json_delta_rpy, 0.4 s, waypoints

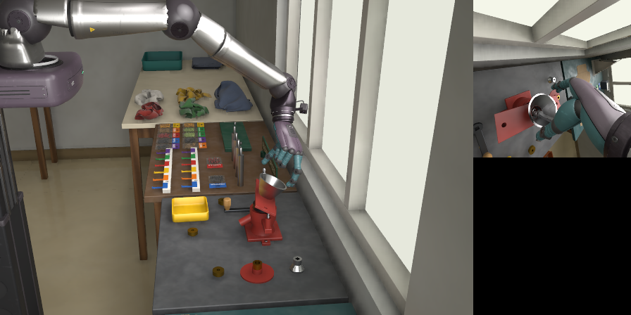R 668 22 191, -43 0 -90, 51 -82 -24, 96, tips 15 -11 123, 24 104 125, 6 104 125, -10 40 66, -21 39 60. Base. Camera 423 -1215 751, 10 92 -38, 99 -10 0

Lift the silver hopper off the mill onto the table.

{"arm": {"position": {"x": -5.4, "y": -1.2, "z": -12.8}, "rotation": {"roll": 0.0, "pitch": 0.0, "yaw": -0.4}, "thumb": {"thumb_x": 0.0, "thumb_y": -0.3, "thumb_z": 0.4}, "index": {"index_x": 0.8, "index_y": 0.1, "index_z": 0.1}, "middle": {"middle_x": -0.2, "middle_y": 0.4, "middle_z": 0.6}, "ring": {"ring_x": 0.0, "ring_y": 0.0, "ring_z": -0.5}, "little": {"little_x": 0.2, "little_y": 0.0, "little_z": 0.1}}, "base": {"forward": -0.1, "left": 0.0, "turn_left": 0.0}}
